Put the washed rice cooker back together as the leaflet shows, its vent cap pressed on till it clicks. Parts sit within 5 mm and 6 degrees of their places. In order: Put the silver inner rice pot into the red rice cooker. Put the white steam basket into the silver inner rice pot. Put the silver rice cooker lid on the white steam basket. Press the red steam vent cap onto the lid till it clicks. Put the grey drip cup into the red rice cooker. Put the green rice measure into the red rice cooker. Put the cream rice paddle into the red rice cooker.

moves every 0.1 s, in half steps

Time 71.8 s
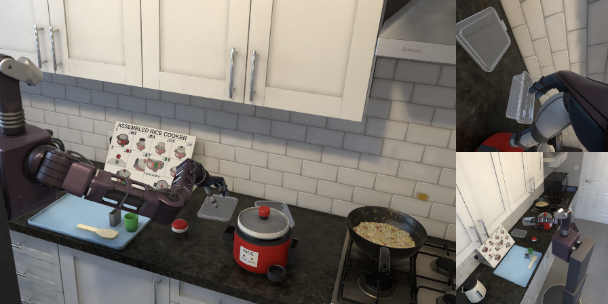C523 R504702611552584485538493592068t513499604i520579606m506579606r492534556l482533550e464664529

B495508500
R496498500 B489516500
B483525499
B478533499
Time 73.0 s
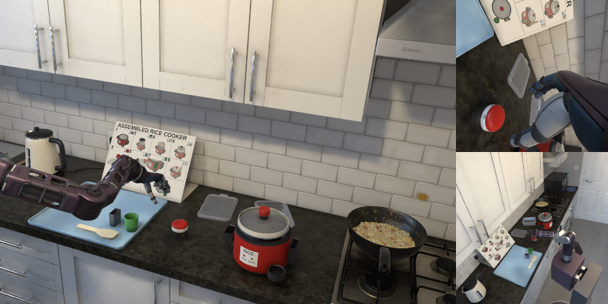C523 R445702611552584484539493592068t513499604i520579606m506579606r492534556l482533550e404664530

B467551499
B470546499
B474539499
B479532499
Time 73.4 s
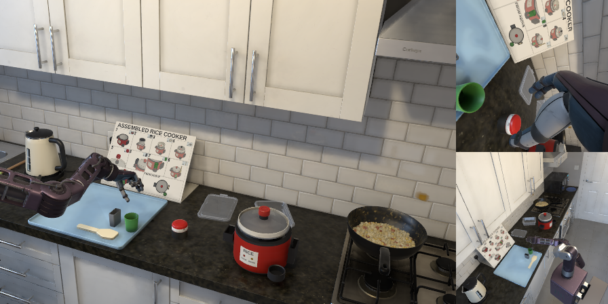C523 R420702611552584484539493592068t513499604i520579606m506579606r492534556l482533550e380664530

B484525499
B489517500
hold
hold
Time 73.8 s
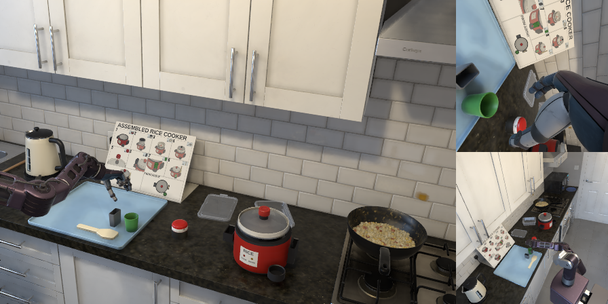C523 R411701611552584484539493592068t513499604i520579606m506579606r492534556l482533550e371664530

hold
hold
hold
hold
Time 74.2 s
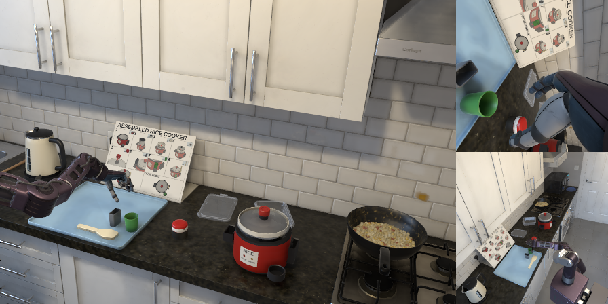C523 R413702611552584484539493592068t513499604i520579606m506579606r492534556l482533550e371664530

R481504509
R467514521501498498500
R450526535499496497500
R439532546499494497500
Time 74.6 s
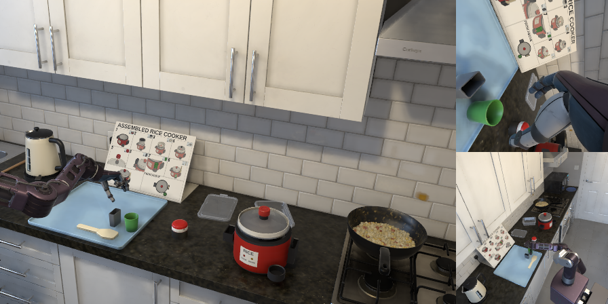C523 R407705615553584485538493592068t513499604i520579606m506579606r492534556l482533550e369666534

R437538547502492496500
R444542541502494496500
R462542528501496498500
R480534516501496498500
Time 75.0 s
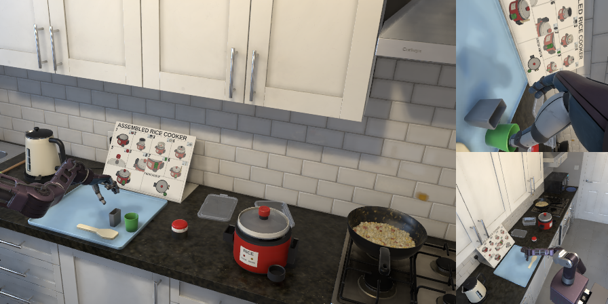C523 R396714624555583487534492594068t513499604i520579606m506579606r492534556l482533550e363672541

R491520505
hold
hold
hold
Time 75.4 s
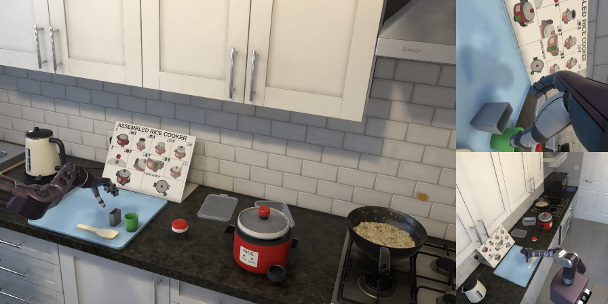C523 R395716625556582488533491594068t513499604i520579606m506579606r492534556l482533550e362673541

R505520498
R512540497t500501500i500501500
R512550497500502500500t500506501i499498500m500498500r500500499
R512548497t500505500i500496500m500496500r499500500
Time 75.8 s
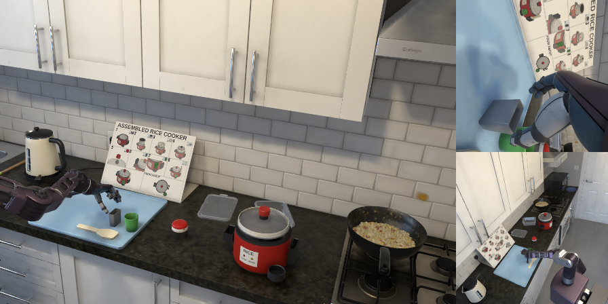C523 R398725624555582488534492594064t513501605i520578606m505578606r492534555l482533550e360675542

R510544498t500505500m500495500
R507536499i500496500
R503520499t500503500i500498500
Rt500501500
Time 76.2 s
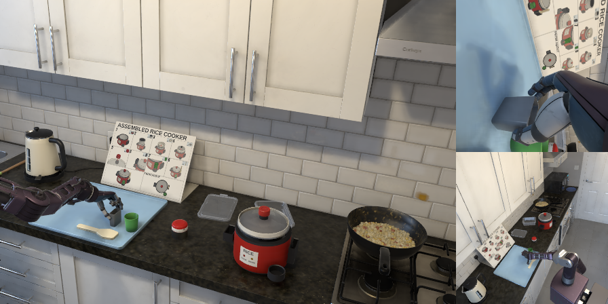C523 R400731624555582488534491594056t513506605i520574606m505574606r491534556l482533550e358677544

R496498498r501500500
Rt500504500i500496500m500495500
hold
Rt500504500i500496500m500495500
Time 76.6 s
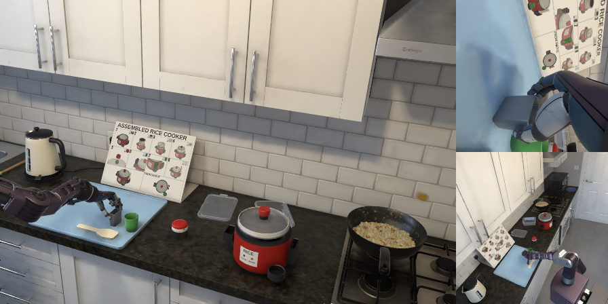C523 R399731624555582488534491594050t513508605i520571606m505570606r492534556l482533550e358678544

Rt500504500i500496500m500495500
Rt500499500i500495500m500500499
hold
Rt500504500i500499500m500498500
Rt500512499i499498499m500494499r500500498l501500499
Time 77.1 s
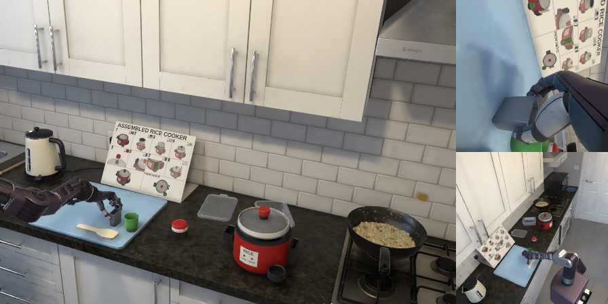C523 R399731624555582488534491594048t513508605i520568606m505569605r492534555l482533550e358678544

Rt501518498i499495499m500492499l501500498
Ri499493499m500492498r500500497
Rt501516498i500492499m500491498l500500498
Rr500500498l500500498
Rr500500498
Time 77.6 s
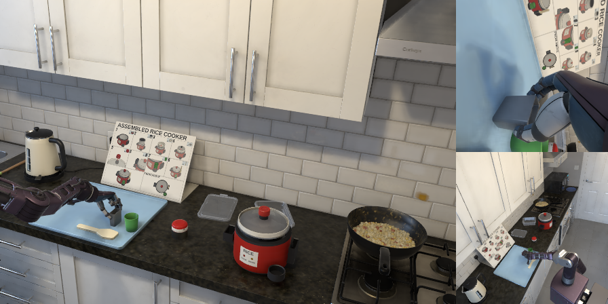C523 R400731624555582488534491594046t513510604i520568605m506568605r492534552l482533547e358678544

Rr500500498l500500498
hold
R498496499r499500498l500501498
R498476499e513486495
R498452499
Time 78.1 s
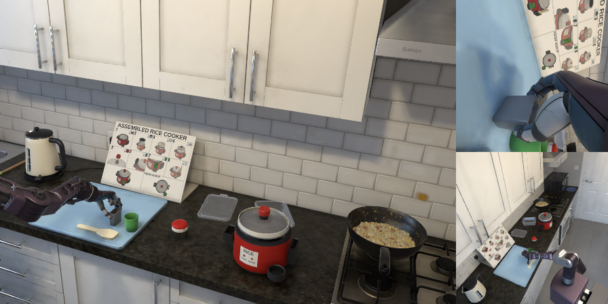C523 R400729624555582488534491594046t513509604i520568605m506568605r492533549l482534544e359677543

R498426499r500501498l500501499
R498410499
R498400499
R496406498
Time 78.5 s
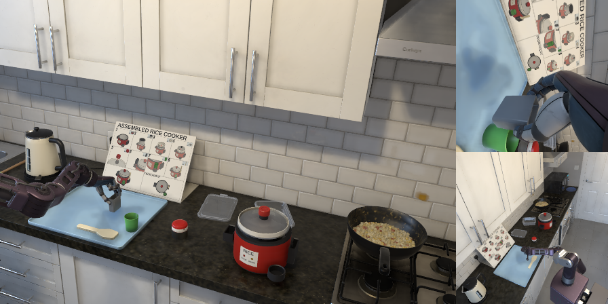C523 R400712624555582488534491594046t513509604i520568605m506568605r492534548l482535543e364671540

R497422501
R498444499
R496470498r500501499l500500499
hold
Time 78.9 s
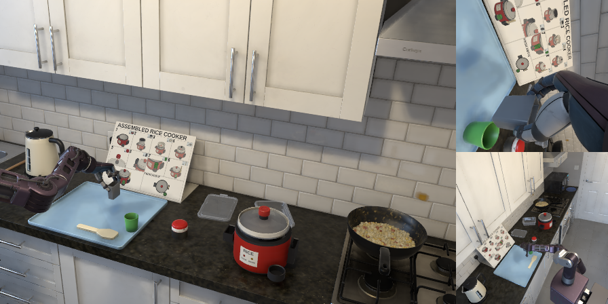C523 R400700624555582488534491594046t513509604i520568605m506568605r492535547l482535543e367666540

R497498501
hold
hold
B501496500
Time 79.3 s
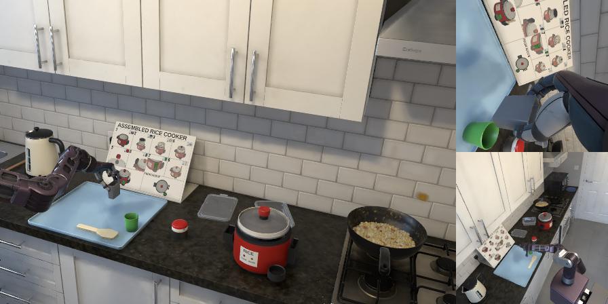C523 R400700624555582488534491594046t513509604i520568605m506568605r492535547l482535542e367666540

B503489500
B505482500
B506475500
B508468500
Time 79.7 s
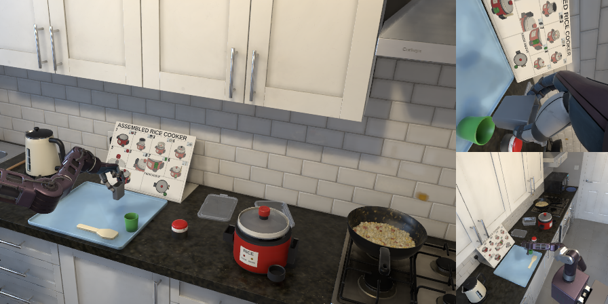C523 R406700622556582488534491594046t513509604i520568605m506568605r492535547l482535542e374666538

B510462501
B511456501
B512451500
B513446500
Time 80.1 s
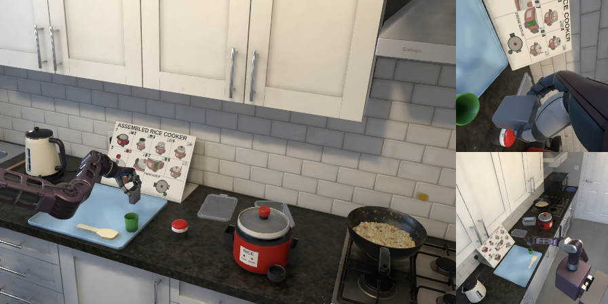C523 R424700615556582488534491594046t513509604i520568605m506568605r492535547l482535542e392666531

B514443500
B515441501
B516440501
B516439501
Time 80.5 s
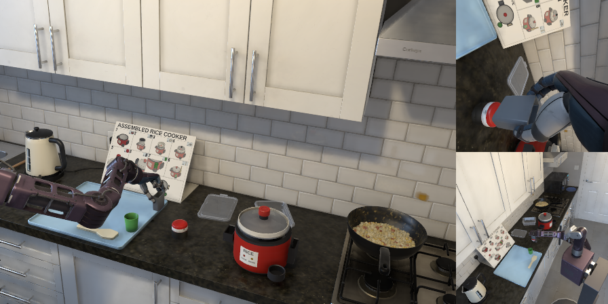C523 R449700606555582488533491594046t513509604i520568605m506568605r492535547l482535542e416666522

B516438500
B515439500
B514442500
B514444501
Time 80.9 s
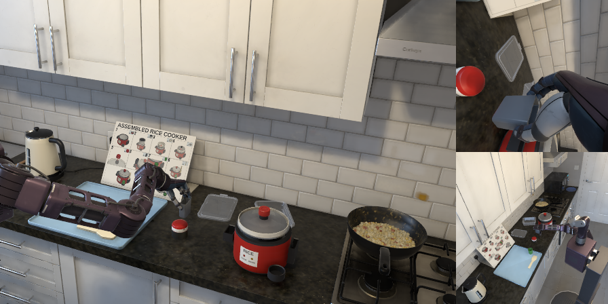C523 R474700597555582488533491594046t513509604i520568605m506568605r492535547l482535542e442666513

B513449501
B512453500
B511458500
B509464500
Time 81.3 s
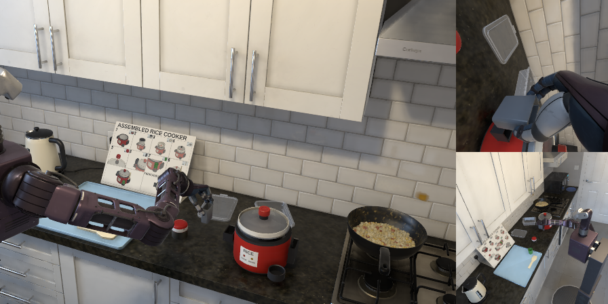C523 R494700590555582488533491594046t513509604i520568605m506568605r492535547l482535542e461666506

B507470500
B506477500
B504485500
B502493500
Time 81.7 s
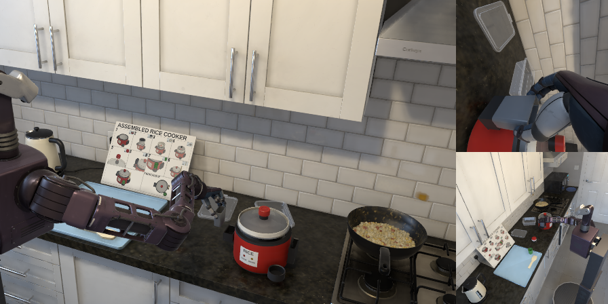C523 R504700586555582488533491594046t513509604i520568605m506568605r492535547l482535542e472666502

hold
hold
hold
Rt502516498i499493500r500501500
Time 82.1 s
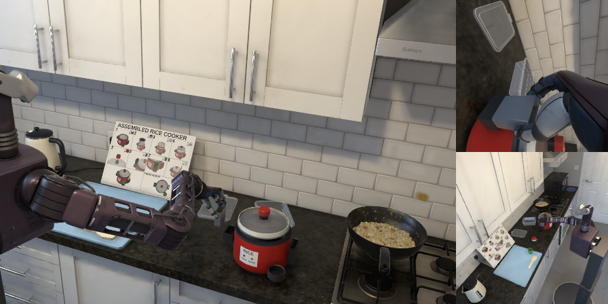C523 R504700586556582488533491594046t513509604i520568605m506568605r492535547l482535542e472666502

hold
hold
hold
R499498502
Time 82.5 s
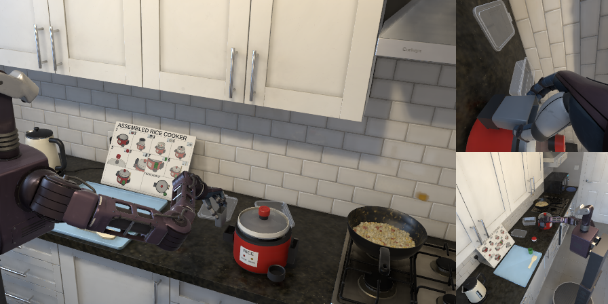C523 R504700586555582488533491594046t514509604i520568605m506568605r492536547l482535542e472666502

R514502508
R532506518
R537510520
R532512516
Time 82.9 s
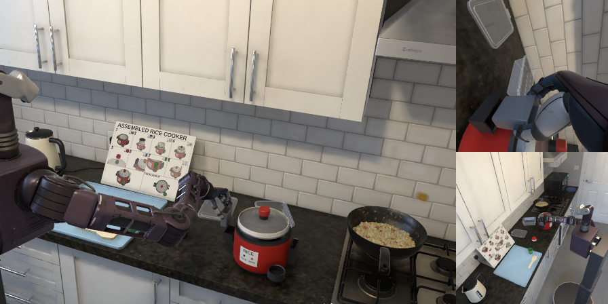C523 R510702589555582488533492594046t514509604i520568605m506568605r492536547l482535542e471665506

R517508507
Rt499516498
hold
hold
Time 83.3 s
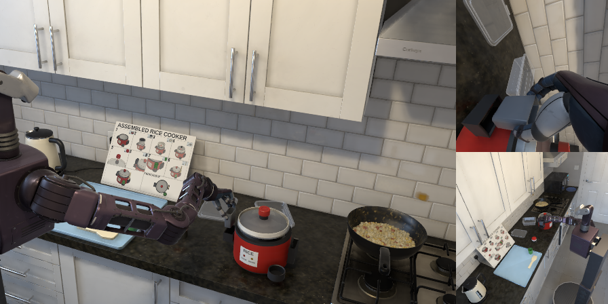C523 R513703590555582488533491594046t513509604i520568605m506568605r492536547l482535542e471665507

R503508497499500502500
R508518492498498504500
R506520492
R500518494
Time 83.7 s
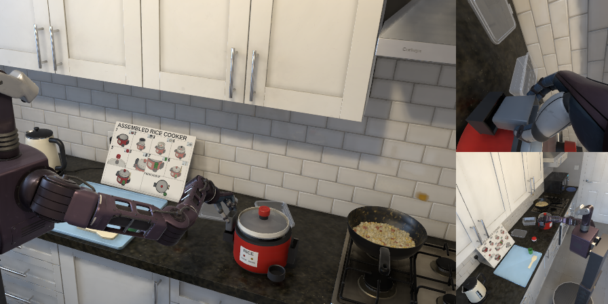C523 R514706589554583488533493594046t513509604i520568605m506568605r492536547l482535542e470666506

R497518497500500500500
R496518500
R497520501
R497522501
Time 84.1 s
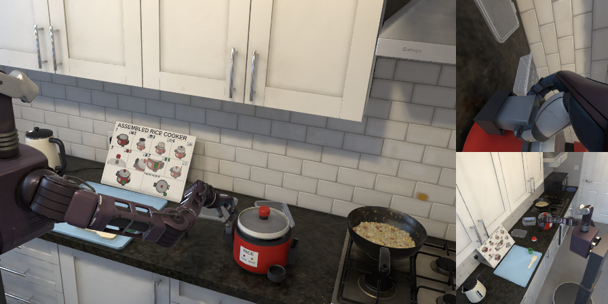C523 R514710589554583488533493594046t513509604i520568605m506568605r492536547l482535542e469667507

R496522498
R496520498
R498512499
hold
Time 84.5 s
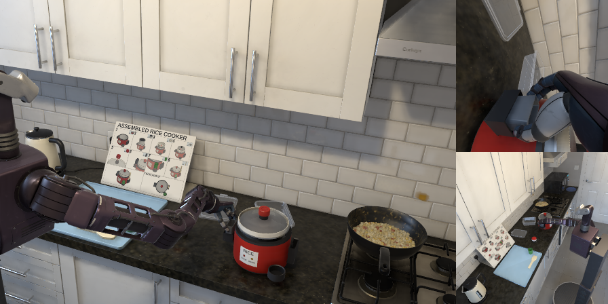C523 R514715589554583488533493594046t513509604i520568605m506568605r492536547l482535542e468669507

hold
Rt501512499i500495500m499493499
R496496498t500504500i500498500m500498500
Rt500499500i500501500m500501500
